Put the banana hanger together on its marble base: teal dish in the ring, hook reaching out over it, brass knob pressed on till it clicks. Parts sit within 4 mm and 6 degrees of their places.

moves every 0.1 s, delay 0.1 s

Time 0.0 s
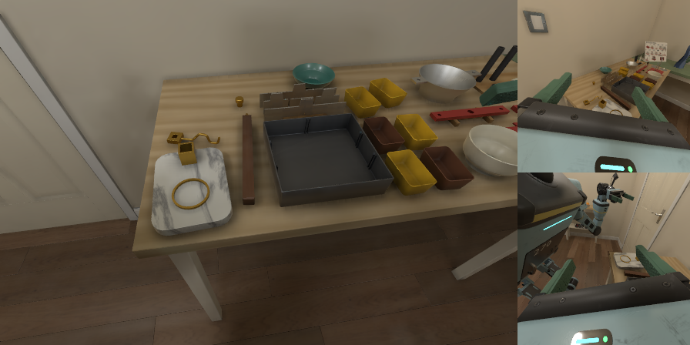C550 R547540283402519496489463592110e610593244 L416528310565511575574513434110e377598260 E507549

hold
R501492500
R502479501
R504466503
R506458503
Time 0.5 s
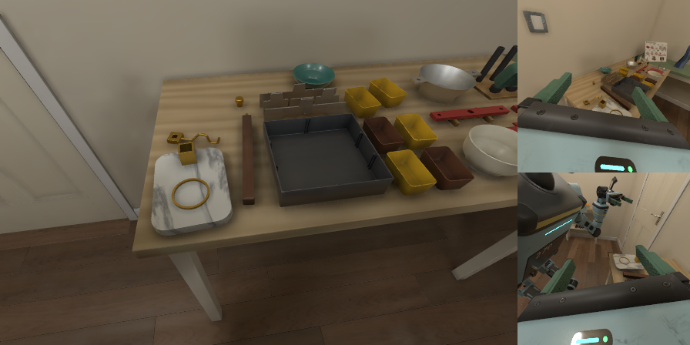C550 R547533284402519496489463592110e611590246 L416528310565511575574513434110e377598260 E507549

R507455504
R508453505
R508455505
R509456505
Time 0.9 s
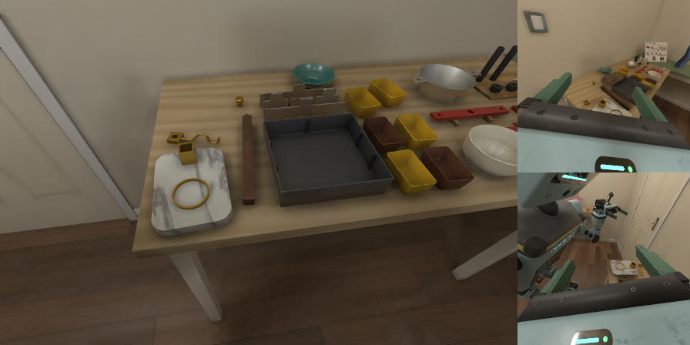C550 R551513286402520496488463592110e613574256 L416528310565511575574513434110e377598260 E507549

R508462505
R507470504
R504481502
hold
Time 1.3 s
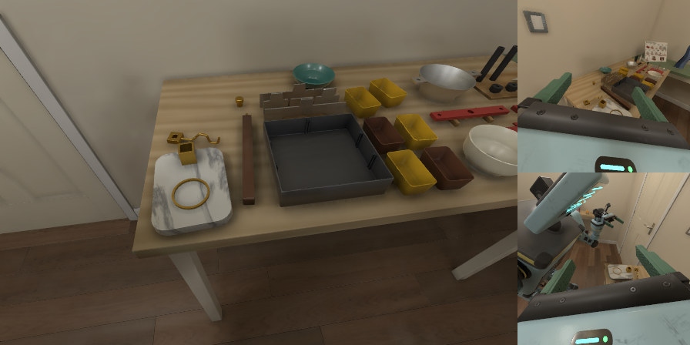C550 R554499288402520496488463592110e613560262 L416528310565511575574513434110e377598260 E507549

R500499500
hold
hold
B501498504
B504494515
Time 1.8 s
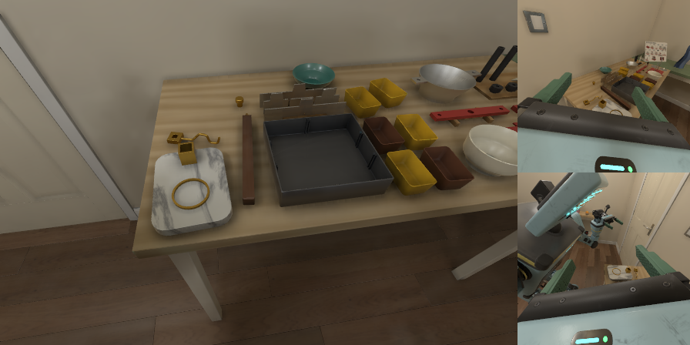C550 R554497288402519496489463592110e613558263 L416528310565511575574513434110e377598260 E507549

R501501501 B508488529
B512482543
B515477554
B517473562
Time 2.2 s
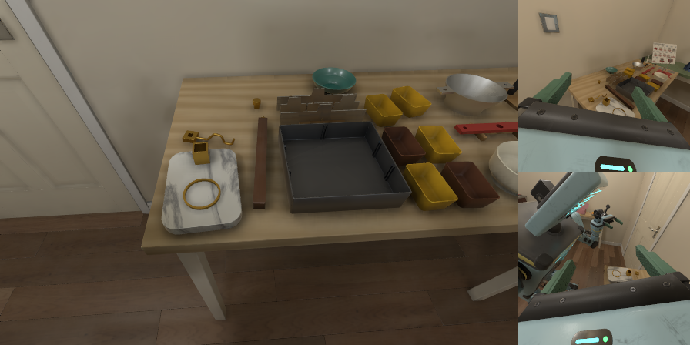C550 R554497288402519496489463592110e614558263 L416528310565511575574513434110e377598260 E507549

B519471568
B520470571
B520471570
B519473566
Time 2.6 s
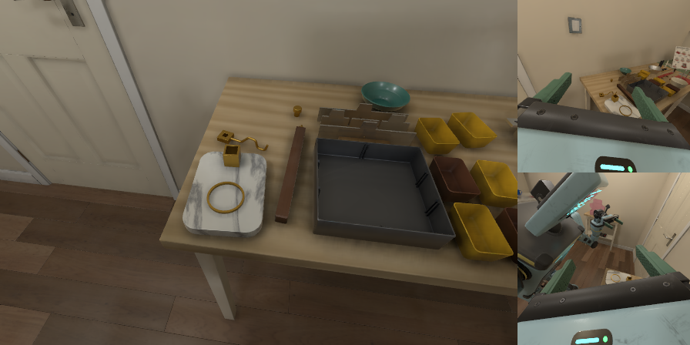C550 R554497288402519496489463592110e613558263 L416528310565511575574513434110e377598260 E507549

B517476559
B514479550
B510484538
B506490525
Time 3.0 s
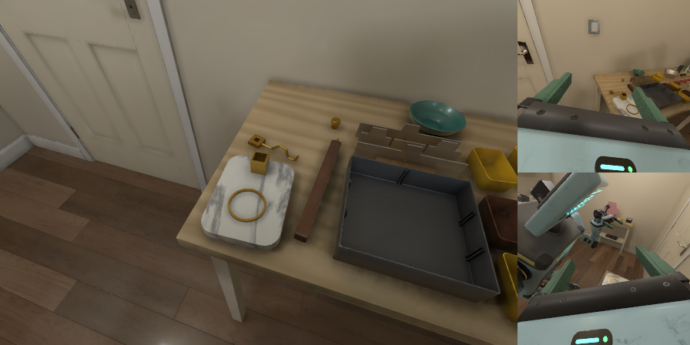C550 R554497288402519496489463592110e613558261 L416528310565511575574513434110e376598261 E507549

B502496511
hold
hold
hold
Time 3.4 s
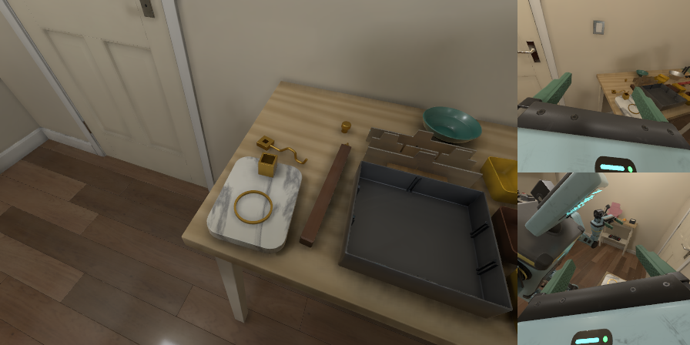C550 R554497288402519496489463592110e613558263 L416528310565511575574513434110e377598260 E507549

hold
hold
hold
R501500501496502498497
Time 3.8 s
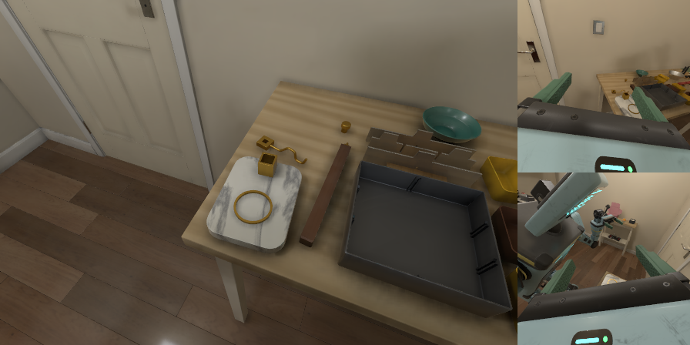C550 R554497288402519496489463592110e613558263 L416528310565511575574513434110e377598260 E507549

R502500503491504496493
R504503505488506494500
R506506506486507493490
R508509508485508494500
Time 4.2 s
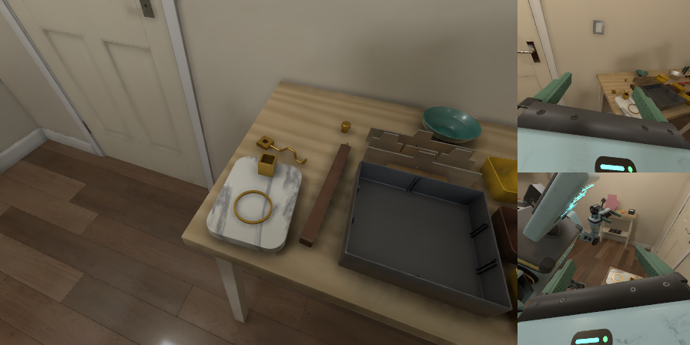C550 R555498289403526499493478597101e615555261 L416528310565511575574513434110e377598260 E507549

R509511510486509494496
R510512511486509494500
R511513511486509494497
R511515512486509494500
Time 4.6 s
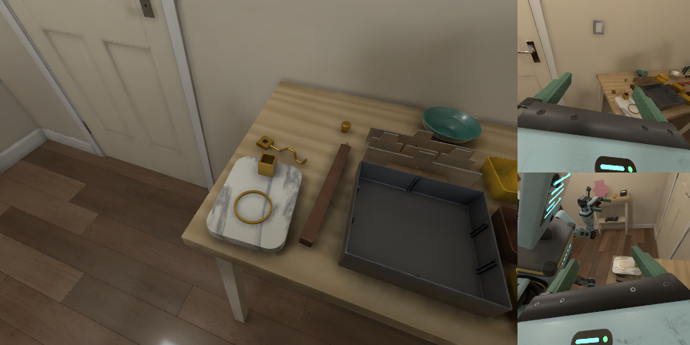C550 R560503294406534505506500600093e619553257 L416528310565511575574513434110e377598260 E507549

R512516512486510494496
R512517512486510495500
R512517512487510495497
R513518513487511495500
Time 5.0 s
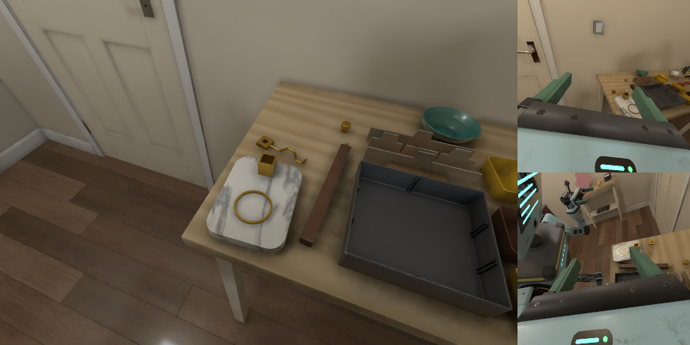C550 R565510299410543510521521596086e622551253 L416528310565511575574513434110e377598260 E507549

R513518513487512496496
R513518514487512496500
R513518514488511496497
R513519514488512496500
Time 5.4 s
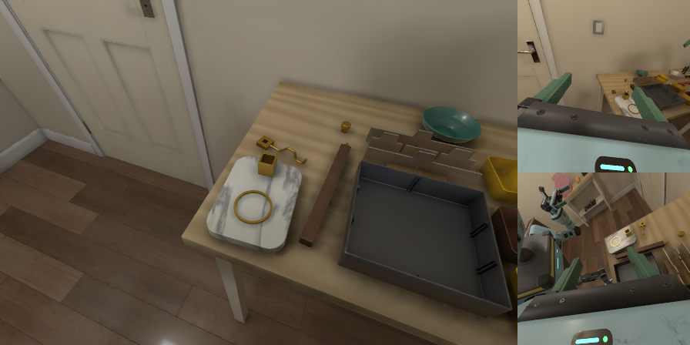C550 R571518305416551516539537584079e625551249 L416528310565511575574513434110e377598260 E507549

R514519513488513496496
R514519514488513496500
R514519514488513497497
R514520514489514497500
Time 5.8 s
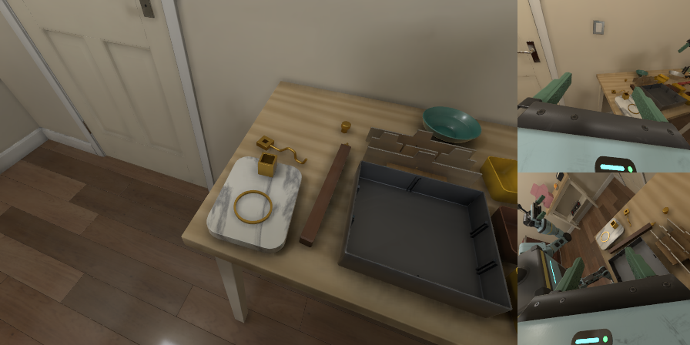C550 R577527311422559521556549567072e626550247 L416528310565511575574513434110e377598260 E507549

R514520514489514497497
R514520514489514498500
R514520515490514498496
R514521515490514497500
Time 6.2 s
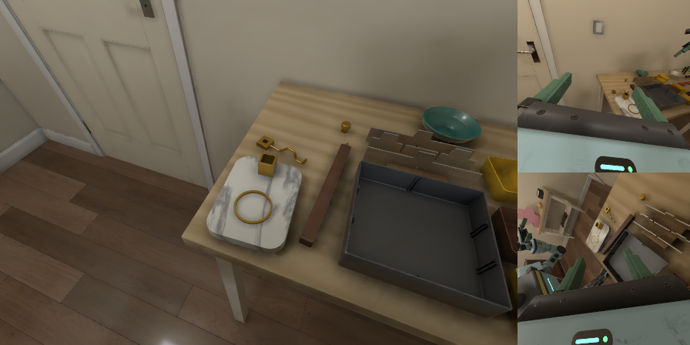C550 R584536317430566527570557544065e627551245 L416528310565511575574513434110e377598260 E507549

R514520514490515498497
R514520514491515498500
R514520514491515498496
R514520514491515499500
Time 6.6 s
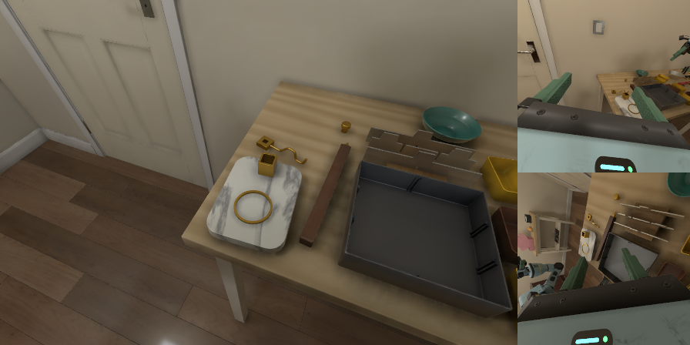C550 R590545323438572531579559518058e628551244 L416528310565511575574513434110e377598260 E507549

R514520514492516499497
R515521515492516499500
R515521515492516499496
R514521515493517499500
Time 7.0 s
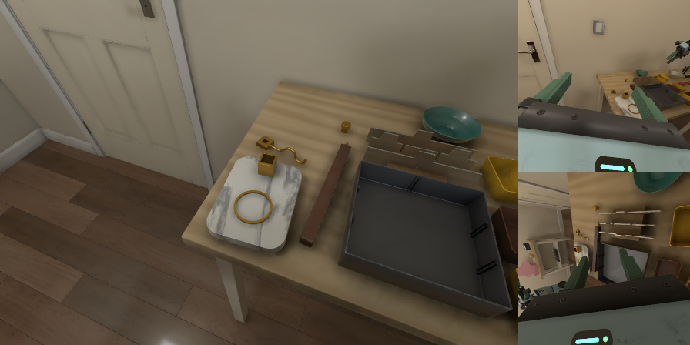C550 R596553328446577535580559494055e628552244 L416528310565511575574513434110e377598260 E507549

R514521514494517499500
R514521514494517500500
R514520514494517500500
R513520514494517500500
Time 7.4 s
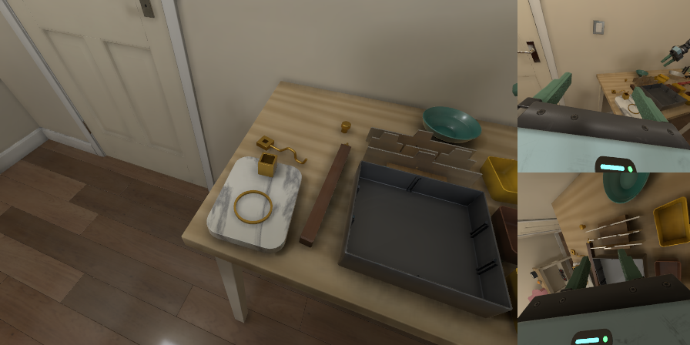C550 R603564335457581540575556464051e627553245 L416528310565511575574513434110e377598260 E507549

R513520514495517500500
R513521514495517500500
R513521514495517500500
R512520514496517501500
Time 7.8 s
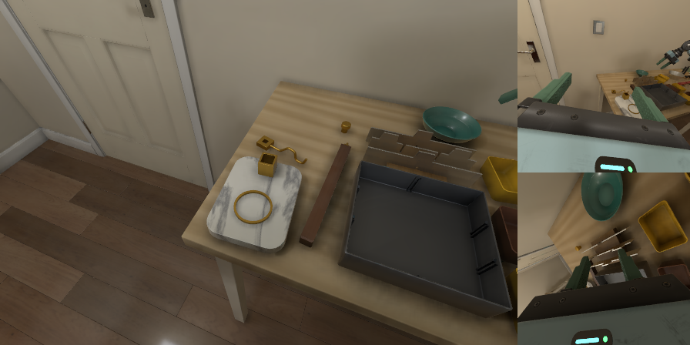C550 R609573341468585542562553442051e626555247 L416528310565511575574513434110e377598260 E507549

R512520513497518501500
R512519513498518500500
R511519513498517500500
R510519513498517501500
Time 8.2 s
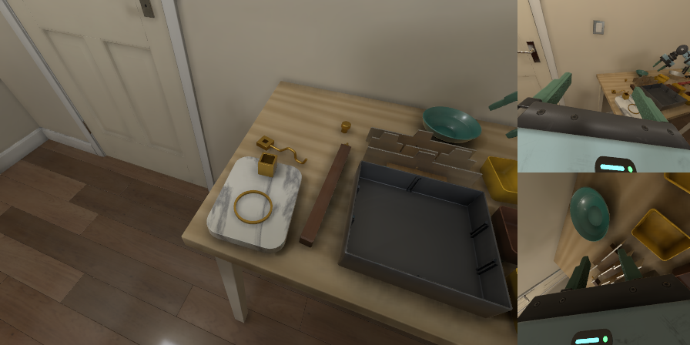C550 R614582347479587546543550425051e624557249 L416528310565511575574513434110e377598260 E507549

R509519512498518501500
R508518511499517501500
R506515510499515501500
R504510507500511501500
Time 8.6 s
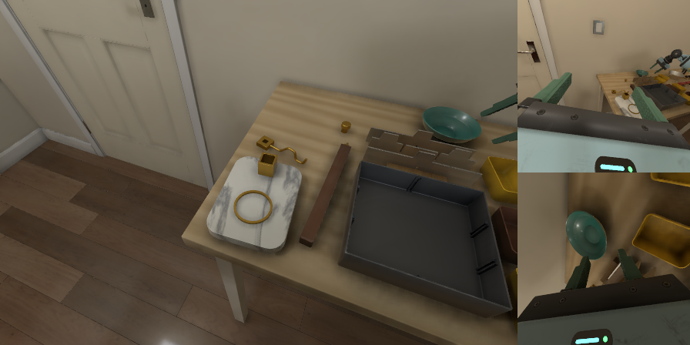C550 R618589352488587547524549416051e622560251 L416528310565511575574513434110e377598260 E507549

R501507504500508501500
R500504502
hold
hold
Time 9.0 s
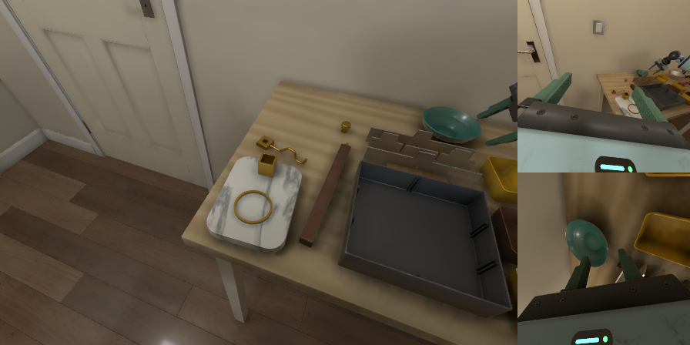C550 R619592354493587548512548413051e621561253 L416528310565511575574513434110e377598260 E507549

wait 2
R499510503500500500492
R499521507500500499486
R498527510
R498525511
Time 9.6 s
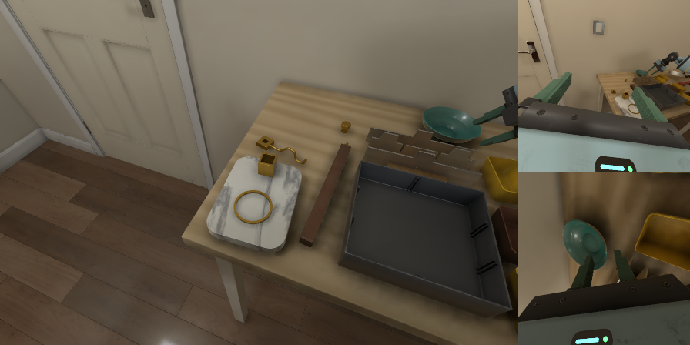C550 R618595355493588548512548413038e620563254 L416528310565511575574513434110e377598260 E507549

R498521510
R499515508
R500508504
hold
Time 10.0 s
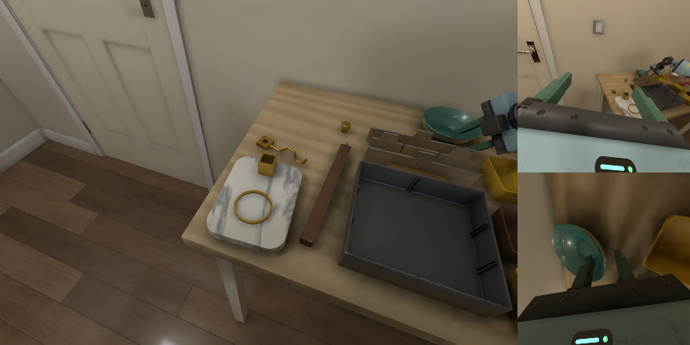C550 R618606359494588548513548413037e616566257 L416528310565511575574513434110e377598260 E507549

hold
hold
R500499500500501500463
hold
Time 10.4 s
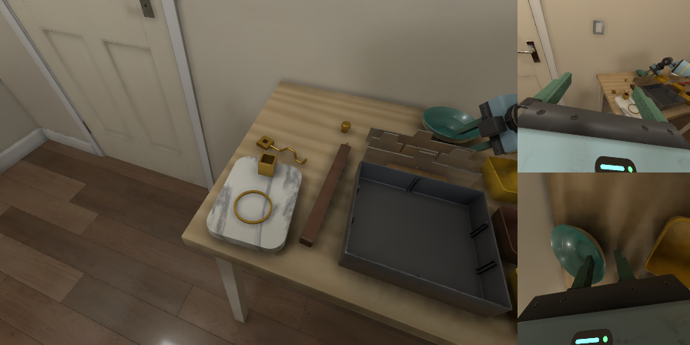C550 R618607360494588548512548413037e616566257 L416528310565511575574513434110e377598260 E507549

hold
hold
R500501500
hold
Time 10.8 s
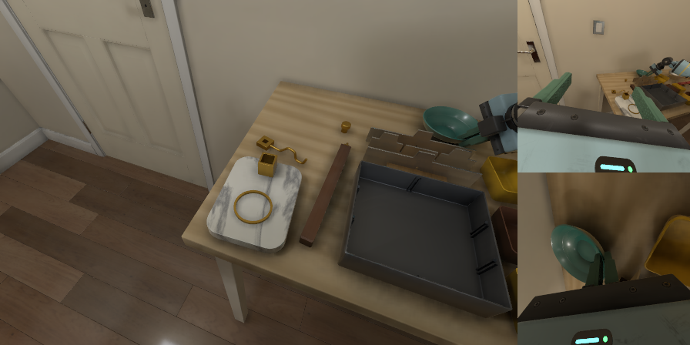C550 R618606360494587548512548413005e616566257 L416528310565511575574513434110e377598260 E507549

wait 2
R496486498
R491470494
R482460489
R474460483
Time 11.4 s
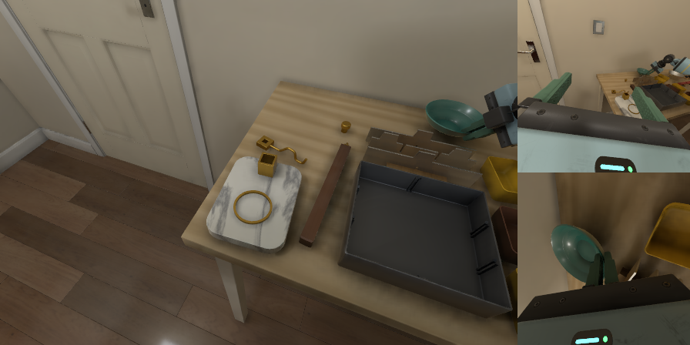C550 R615598358494588548512548413005e617564256 L416528310565511575574513434110e376598260 E507549

R468464480501499501500
R465469478
R462473476
R460475475
